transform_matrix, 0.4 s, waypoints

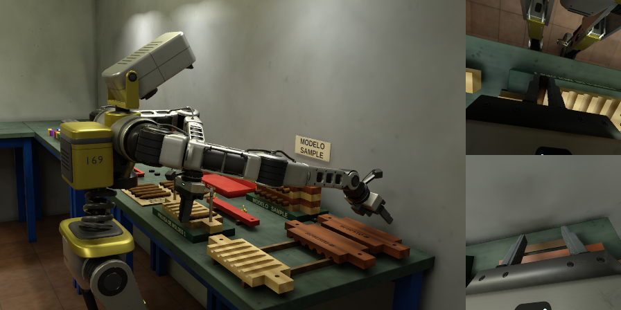R 744 -369 938, 76 0 -65, 0 -100 0, 70. L 209 -64 920, -20 0 -98, 1 100 0, 17. Base. Camera -404 -1316 1400, 52 83 -19, 85 -53 3
right matrix: 0.650 0.004 0.760 0.744 0.002 -1.000 0.003 -0.369 0.760 0.000 -0.650 0.938; gripper: 0.070
left matrix: -0.981 0.006 -0.196 0.209 0.006 1.000 0.003 -0.064 0.196 0.002 -0.981 0.920; gripper: 0.017
base: 0.000 0.000 0.000

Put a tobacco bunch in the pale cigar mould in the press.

left matrix: -0.981 0.000 -0.195 0.210 0.000 1.000 0.000 -0.063 0.195 0.000 -0.981 0.917; gripper: 0.015
